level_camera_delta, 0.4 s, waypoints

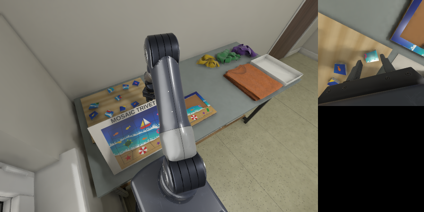R -41 730 578, 0 100 0, 95 0 -31, 55. Base. Head -29 53. Camera 1590, 0 80 60, 100 0 0

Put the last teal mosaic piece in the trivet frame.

R497507495500501500500 B500500500
